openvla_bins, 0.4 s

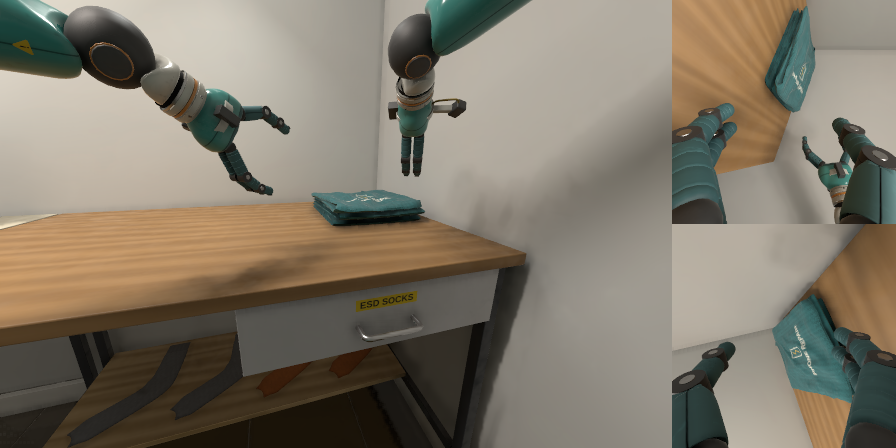R 178 -177 541, 30 27 92, -17 96 -22, 110, tips 0 -64 145, 12 63 147, -12 63 147. L -120 -124 449, 52 27 81, 28 -95 14, 109, tips 0 64 146, 12 -62 147, -12 -62 147. Base. Head 0 15. Camera 180, 0 -97 -26

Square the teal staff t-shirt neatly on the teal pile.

done
